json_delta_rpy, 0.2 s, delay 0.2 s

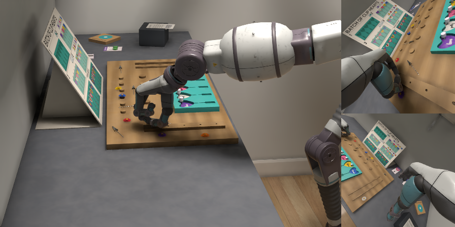R 537 -547 283, 0 0 -100, 100 0 0, 119, tips 21 -14 152, 30 130 154, 6 130 155. L 915 63 33, 15 0 -99, -46 89 -7, 0, tips 24 -43 133, 27 -71 135, 9 -54 84. Camera 1542 1374 696, -43 -81 -40, -88 47 0

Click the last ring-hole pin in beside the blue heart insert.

{"left": {"position": {"x": -2.9, "y": -4.0, "z": 12.2}, "middle": {"middle_x": 0.0, "middle_y": 0.0, "middle_z": -1.3}}}
